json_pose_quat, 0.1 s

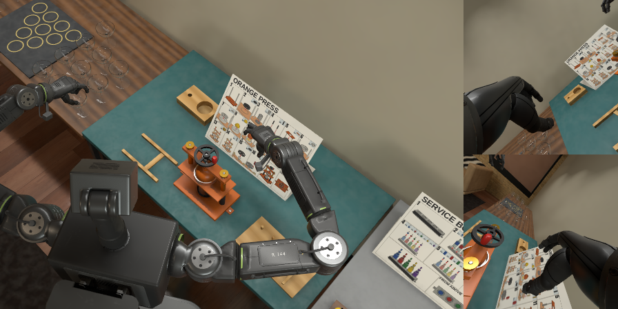R 529 -271 361, 23 20 -95, 72 62 31, 70, tips 13 -2 104, 20 80 106, 5 81 105, -8 34 55, -18 33 50. L 559 309 377, 35 -25 -91, -74 52 -42, 23, tips 13 -15 104, 12 -64 105, 6 -36 62, -8 -34 55, -18 -33 50. Base. Camera -289 -322 1622, 52 7 -85, 22 -98 5
{"right": {"position": [0.529, -0.271, 0.361], "rotation": [0.063, 0.412, 0.898, 0.141], "gripper": 0.070, "thumb": [0.013, -0.002, 0.104], "index": [0.020, 0.080, 0.106], "middle": [0.005, 0.081, 0.105], "ring": [-0.008, 0.034, 0.055], "little": [-0.018, 0.033, 0.050]}, "left": {"position": [0.559, 0.309, 0.377], "rotation": [0.099, -0.450, 0.866, -0.194], "gripper": 0.023, "thumb": [0.013, -0.015, 0.104], "index": [0.012, -0.064, 0.105], "middle": [0.006, -0.036, 0.062], "ring": [-0.008, -0.034, 0.055], "little": [-0.018, -0.033, 0.050]}, "base": [0.000, 0.000, 0.000]}

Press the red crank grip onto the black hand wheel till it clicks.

{"right": {"position": [0.545, -0.322, 0.375], "rotation": [0.096, 0.449, 0.869, 0.185], "index": [0.020, 0.081, 0.106], "ring": [-0.008, 0.034, 0.054]}, "left": {"thumb": [0.013, -0.014, 0.104], "ring": [-0.008, -0.034, 0.054], "little": [-0.017, -0.033, 0.049]}}
